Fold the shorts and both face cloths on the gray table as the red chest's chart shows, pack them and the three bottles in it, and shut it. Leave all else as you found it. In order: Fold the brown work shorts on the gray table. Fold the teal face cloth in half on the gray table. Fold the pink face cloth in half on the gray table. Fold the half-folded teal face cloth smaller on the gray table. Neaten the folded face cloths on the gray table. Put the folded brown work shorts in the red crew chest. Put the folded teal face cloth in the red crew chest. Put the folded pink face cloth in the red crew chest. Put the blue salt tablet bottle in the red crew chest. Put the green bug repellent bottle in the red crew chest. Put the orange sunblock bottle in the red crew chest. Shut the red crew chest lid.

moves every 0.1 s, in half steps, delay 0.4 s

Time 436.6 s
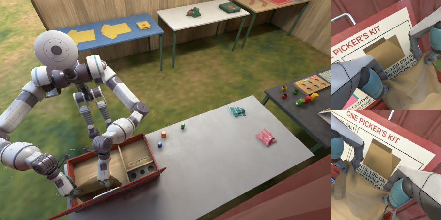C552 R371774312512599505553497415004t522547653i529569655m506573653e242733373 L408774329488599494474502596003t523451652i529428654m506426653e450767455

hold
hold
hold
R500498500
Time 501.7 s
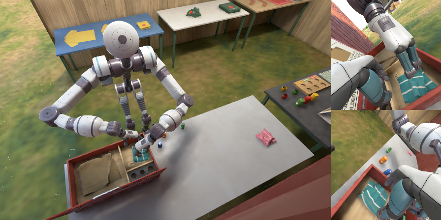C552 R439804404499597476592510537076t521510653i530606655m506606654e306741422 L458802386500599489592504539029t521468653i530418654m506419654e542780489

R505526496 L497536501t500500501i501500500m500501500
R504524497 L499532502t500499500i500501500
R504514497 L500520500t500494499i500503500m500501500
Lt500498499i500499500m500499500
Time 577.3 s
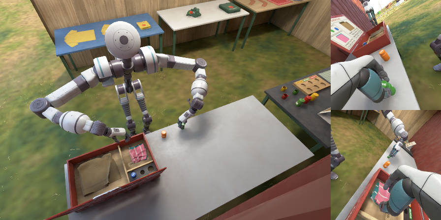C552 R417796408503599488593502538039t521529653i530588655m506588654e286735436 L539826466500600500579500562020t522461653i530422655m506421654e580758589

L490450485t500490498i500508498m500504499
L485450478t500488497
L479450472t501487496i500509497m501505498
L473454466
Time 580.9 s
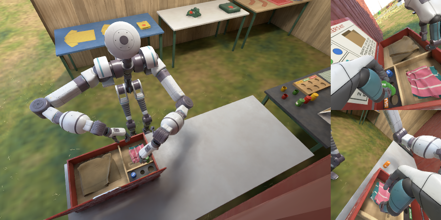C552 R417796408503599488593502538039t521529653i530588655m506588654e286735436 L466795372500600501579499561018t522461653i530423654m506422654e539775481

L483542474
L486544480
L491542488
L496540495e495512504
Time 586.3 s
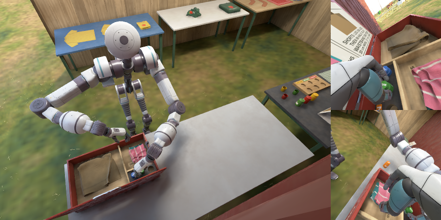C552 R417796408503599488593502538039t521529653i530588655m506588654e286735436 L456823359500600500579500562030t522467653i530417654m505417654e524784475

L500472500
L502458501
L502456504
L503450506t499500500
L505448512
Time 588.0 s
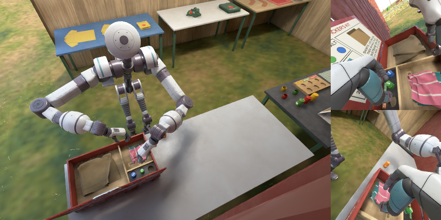C552 R417796408503599488593502538039t521529653i530588655m506588654e286735436 L465794377499600497569503572038t521471653i530413654m506412654e542779485

L536500578497480501500t501505500i500496500m500496500
L537502577499478502500t500501500i500499500m500499500
L537506577499478502500t500504500i500496500m500496500
L537508577499480502500t500501500i500499500m500499500
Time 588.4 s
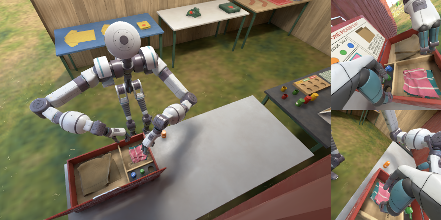C552 R417796408503599488593502538039t521529653i530588655m506588654e286735436 L472792394498600495557505582046t521475653i530409654m506409654e554783503

L537512577499480502500t500504500i500496500m500496500
L535516576499480502500t500501500i500499500m500499500
L534522573499480502500t500505500i500496500m500496500
L534524570497482501500t500505500i500495500m500495500
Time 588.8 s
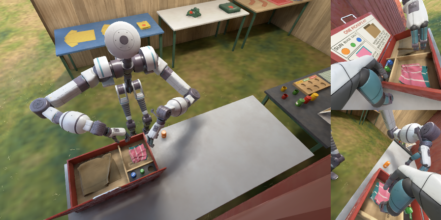C552 R417796408503599488593502538039t521529653i530588655m506588654e286735436 L480792410498600492544508590052t521478653i530406654m506406654e562785519

L532530565497482501500t500505500
L530536561499484502500
L525544553499484502500e514496580
L522548545499486502500
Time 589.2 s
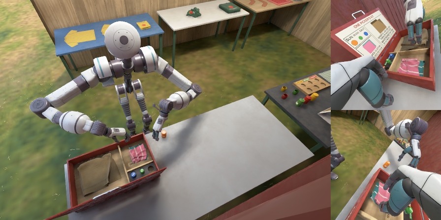C552 R417796408503599488593502538039t521529653i530588655m506588654e286735436 L487796425498600490530510595058t521481653i530403654m506402654e567787538

L518552536500490500500
L515554530
L510556522
L510554515
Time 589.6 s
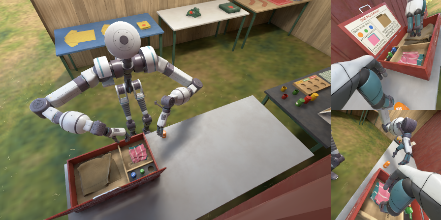C552 R417796408503599488593502538039t521529653i530588655m506588654e286735436 L492802436498599488520512597065t521485653i530399654m506399654e570786551

L505552507
L504548505
L500544504
L501534503
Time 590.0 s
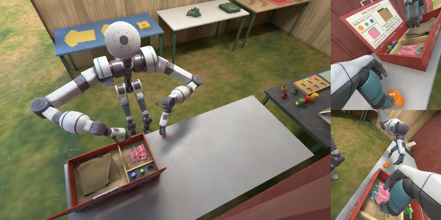C552 R417796408503599488593502538039t521529653i530588655m506588654e286735436 L496814442498599488516512598066t521485653i530399654m506399654e570787565

L500522500
hold
hold
hold
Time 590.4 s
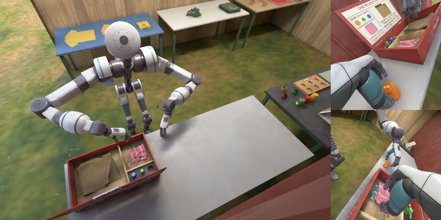C552 R417796408503599488593502538039t521529653i530588655m506588654e286735436 L496824443498599488516512598066t521485653i530399654m506399654e569789568

Lt500496500i500504500m500503500
Li500502500m500501500
Lt501491500i500504500m500502500
Lt500499500i500501500m500502500
Lt500497500i500505500m500505500
Lt500498500
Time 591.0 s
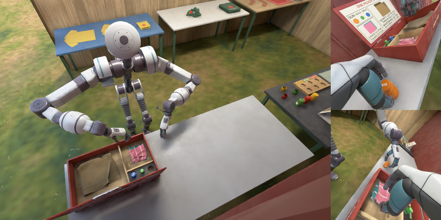C552 R417796408503599488593502538039t521529653i530588655m506588654e286735436 L496826443498599488516512598063t521483653i530401654m506400654e568790568

Li500504500m500505500
Lt500496500m500501500
Lt499500500m500501500
hold
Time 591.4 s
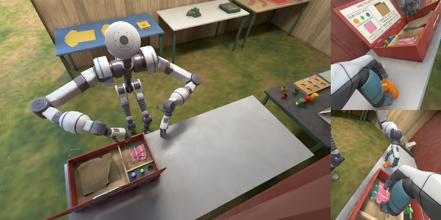C552 R417796408503599488593502538039t521529653i530588655m506588654e286735436 L496825443498599488516512598055t522479653i530405655m506404654e568790568

Lt500498500i500503500m500503500
Lt500496500i500504500m500505500
Lt500499500i501500500m500499500
Lt500495499i500503500m500501500
Lt501490498i500506499m500502499
Lt501486497i499510498m500506499
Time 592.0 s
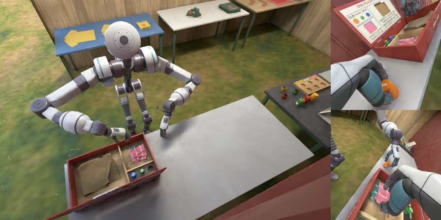C552 R417796408503599488593502538039t521529653i530588655m506588654e286735436 L496825443498599488516512598047t521476653i530409655m506408654e568790568

Lm500504499
Lt499505501i500498501m500500501
Lm500500501
Lt500505501m500503501
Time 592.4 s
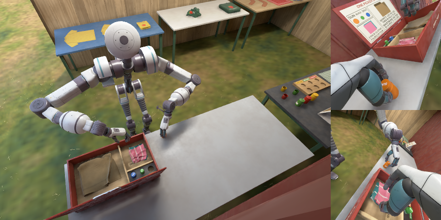C552 R417796408503599488593502538039t521529653i530588655m506588654e286735436 L496825443498599488516512598040t522471653i530412654m506409654e568790568

hold
Lm500505500
Lm500505500
Lm500505500
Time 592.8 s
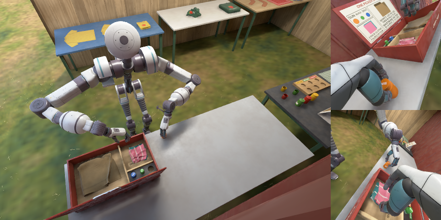C552 R417796408503599488593502538039t521529653i530588655m506588654e286735436 L496825443498599488516512598039t521472653i530412655m506412654e568790568

Lt500497500i500503500m500500499
Lt500493499i500506499m500500499
Lt500492499
Li500504499m500503499
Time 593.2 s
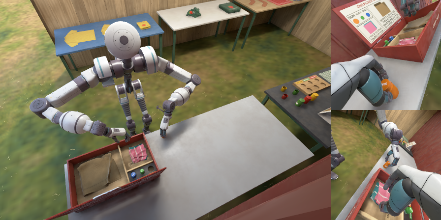C552 R417796408503599488593502538039t521529653i530588655m506588654e286735436 L496825443498599488516512598038t521473653i530411655m506418655e568790568

Lt500493499i500504499m500504499
Lt501492499i500505499
Lt501491498i500505499m500504499
Lt501490498i500506499m500504499
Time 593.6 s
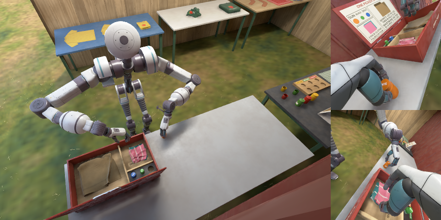C552 R417796408503599488593502538039t521529653i530588655m506588654e286735436 L496825443498599488516512598034t521470653i530415655m506417654e568790568

hold
L500494500m500505499
L500482500
L500468500
L499460497500498500500
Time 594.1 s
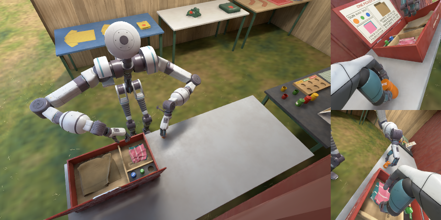C552 R417796408503599488593502538039t521529653i530588655m506588654e286735436 L496825443498599488516512598033t521470653i530416654m506418654e568790568

L498456496500496500500t500490498
L496452495500494500500t500488498i500506499
L496448491500490500500t500487497i500507498e504496470
L494446487500488500500t500486497m501505498e501498459
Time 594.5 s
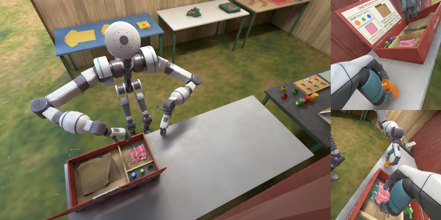C552 R417796408503599488593502538039t521529653i530588655m506588654e286735436 L497820443498599488515512598032t522470653i530416654m505418654e569788567

L492446482500488500500t500485497i499509498m501506498
L491446476500488500500
L487446467500488500500
L484448459501486498500
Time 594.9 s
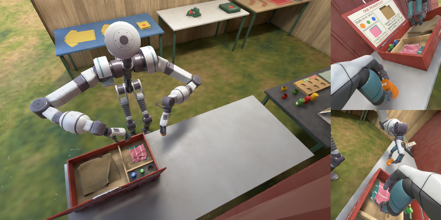C552 R417796408503599488593502538039t521529653i530588655m506588654e286734436 L496810441499599488509512599032t521469653i530417654m505418654e570788561

L481452452501486498500
L480456447500486500500
L478462441500486500500
L479468437500484500500
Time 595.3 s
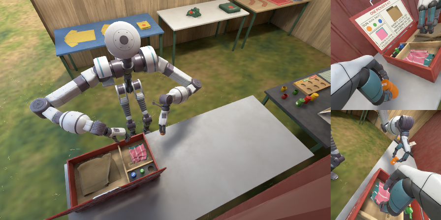C552 R417796408503599488593502538039t521529653i530588655m506588654e286735436 L493799435500599488500512599031t521469653i530417654m506418654e567790547

L476474433499484497500
L475478430499484497500
L475482428498486499500
L475486428500486500500e460494421
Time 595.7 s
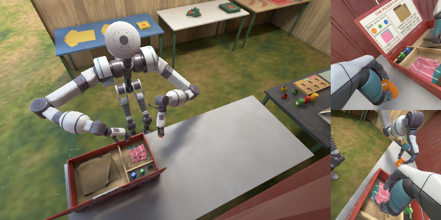C552 R417796408503599488593502538039t521529653i530588655m506588654e286735436 L489791424501599488490512599031t521469653i530417654m506418654e560792528

L475492428500486500500e460492426
L476496426498486499500e458492429
L477502427498486499500
L477504427498486499500
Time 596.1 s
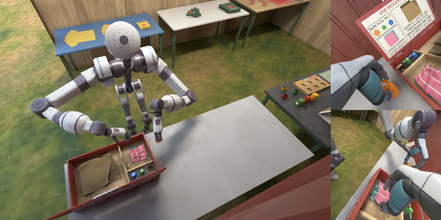C552 R417796408503599488593502538039t521529653i530588655m506588654e286735436 L484788409502599489480511597031t521469653i530417654m506418654e552792510

L478510430498486499500
L479516432498488499500
L482520434498488499500
L483524437498488499500
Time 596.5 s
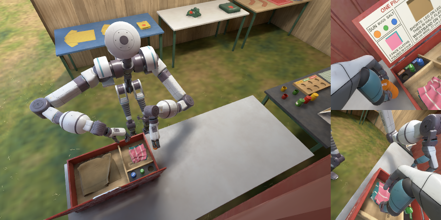C552 R417796408503599488593502538039t521529653i530588655m506588654e286735436 L480787394504599489470511595031t521469653i530417654m506418654e543791496

L485530443498490499500e469498470
L486534448
L489540455
L492544461
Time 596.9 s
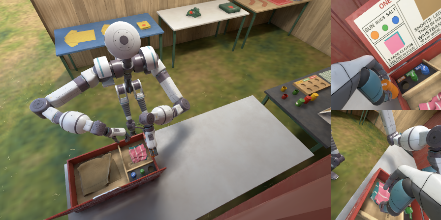C552 R417796408503599488593502538039t521529653i530588655m506588654e286735436 L476791380505599490462511592031t521469653i530417654m506418654e533791487

L495546469
L496546475
L498548483
L500544488
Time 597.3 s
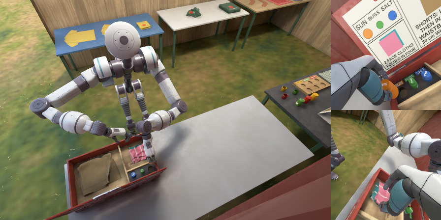C552 R417796408503599488593502538039t521529653i530588655m506588654e286735436 L473799371506599490459511591031t521469653i530417654m506418654e528791483

L500540493e499512509
L500534496e500508507
L501526498e500508507
Le500504504
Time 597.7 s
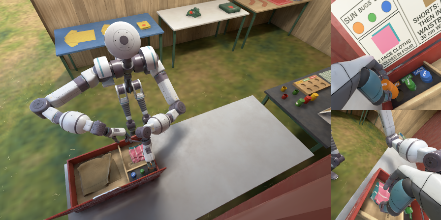C552 R417796408503599488593502538039t521529653i530588655m506588654e286735436 L472808366506599490460512591031t521469653i530417654m506418654e525794484

L500504500
hold
hold
hold
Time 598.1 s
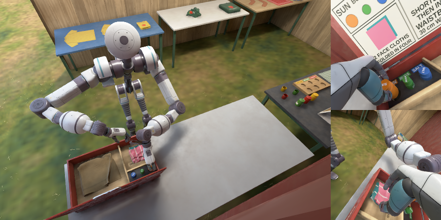C552 R417796408503599488593502538039t521529653i530588655m506588654e286735436 L472813366506599489460512591031t521469653i530417654m506418654e525796485

hold
L499500502
L498500503
L497502505
L498504503
L499508502
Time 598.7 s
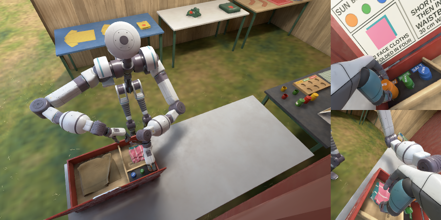C552 R417796408503599488593502538039t521529653i530588655m506588654e286735436 L472814366505599489460512591031t521469653i530417654m506418654e525796485

L500508500
L500510500
L500508500
L500510500
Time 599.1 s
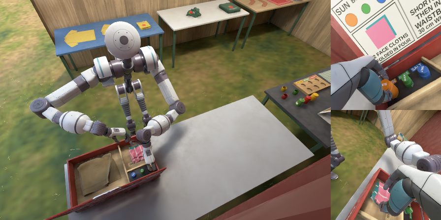C552 R417796408503599488593502538039t521529653i530588655m506588654e286735436 L472814366505599489460512591031t521469653i530417654m506418654e525796486

L500508500
L500508500t502485496i500508498
L500508500
L500510500
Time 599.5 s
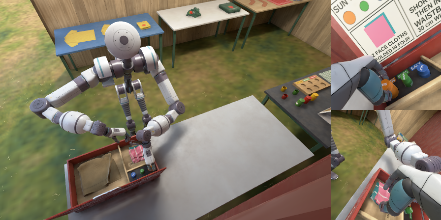C552 R417796408503599488593502538039t521529653i530588655m506588654e286735436 L472817366505599489460512591031t521469653i530417654m506418654e525797486

L500510500
L500508500
L500508500
L500510500
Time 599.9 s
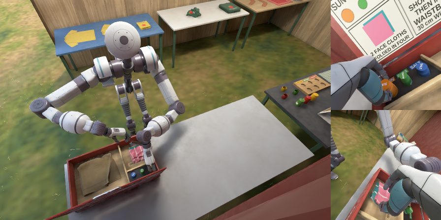C552 R417796408503599488593502538039t521529653i530588655m506588654e286735436 L472818366505599489460512591031t522469653i530417654m506419654e525798487

L500510500
L499510502
L499508502
L500506500
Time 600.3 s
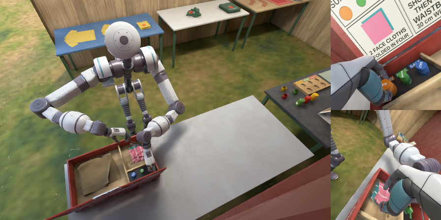C552 R417796408503599488593502538039t521529653i530588655m506588654e286735436 L472821366505599489460512591031t522469653i530417654m506419654e524799488

hold
hold
Lt500489498i500506499m500504499
Lt500496500i500502500m500502500
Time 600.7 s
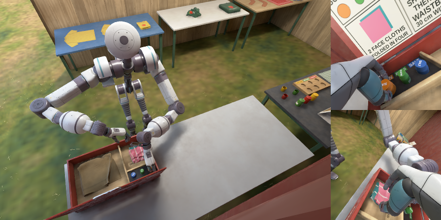C552 R417796408503599488593502538039t521529653i530588655m506588654e286735436 L472822366505599489460512591031t522469653i530417654m506418654e524800488

Lt500501500i500499500m500499500
hold
Lt500501500i500499500
Lt500501500m500499500
Lt500502500i500499500m500498500
hold
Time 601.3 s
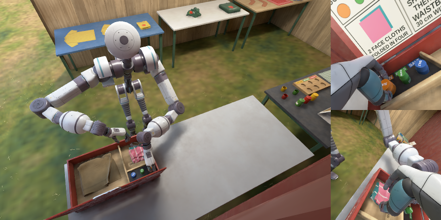C552 R417796408503599488593502538039t521529653i530588655m506588654e286735436 L472822366505599489460512591034t522470653i530415655m506417655e524800488

Li500499499
Lt500505500i500497500m500498500
Lt500506500i500497500
Lt500507500
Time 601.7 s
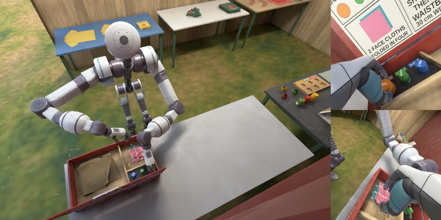C552 R417796408503599488593502538039t521529653i530588655m506588654e286735436 L472822366505599489460512591036t522471653i530414655m506415655e524800488

Lt500507500
L499498502
L498496503t500507501
Lt500507501
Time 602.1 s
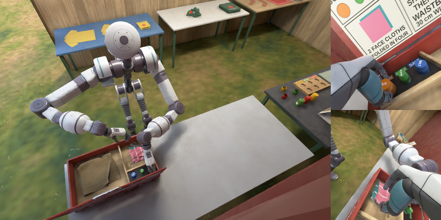C552 R417796408503599488593502538039t521529653i530588655m506588654e286735436 L472822366505599489460512591039t522472652i530411655m506413655e524800488

Lt500507501
Lt500507501
Lt500508501
L499500502
L499488502
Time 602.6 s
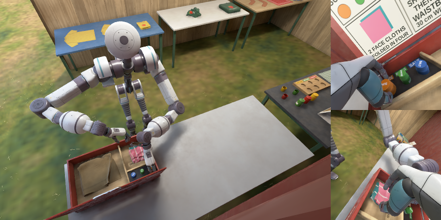C552 R417796408503599488593502538039t521529653i530588655m506588654e286735436 L472822366505599489459512591042t522474652i530410655m506413655e524799488

L499474502t499508501e507488492
L499460502e509482489
L501454503t500497500m500497500e507482488
L501450505t500493500e506482490
L502448508e508482491
L507444516e513482494
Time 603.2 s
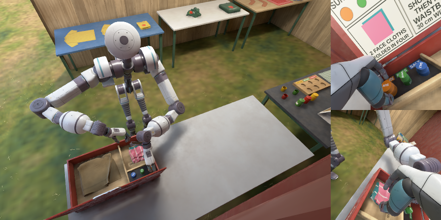C552 R417796408503599488593502538039t521529653i530588655m506588654e286735436 L472817367505599489460512591049t522481653i530410655m506413655e525798487

L509444524e517484498
L515446534500504500500e529486510
L520452541500508500500e536488521
L527462553500512500500e547494534
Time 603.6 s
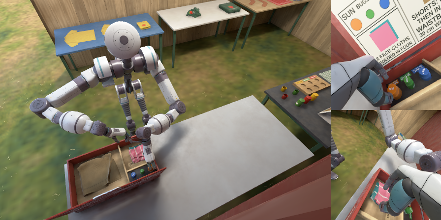C552 R417796408503599488593502538039t521529653i530588655m506588654e286735436 L472807369505599489460512591044t522475653i530410655m506410655e527794485

L532470560499512502500e551498543
L538478563499514502500
L539480564500514500500
L540486567500516500500
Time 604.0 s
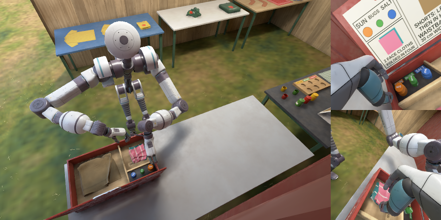C552 R417796408503599488593502538039t521529653i530588655m506588654e286734436 L476797377505599488464513592044t522474653i530410655m506410655e534792489

L542492568500516500500
L543496569498516499500
L543496569497516501500e559490582
L543500569499516502500
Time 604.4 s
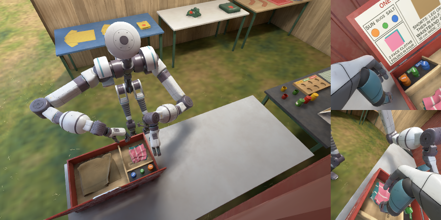C552 R417796408503599488593502538039t521529653i530588655m506588654e286735436 L484792390504599486474514595044t522474653i530410655m506410655e545792501

L544500567499516502500
L542504563500516500500
L542502563500516500500
L541502561499516502500
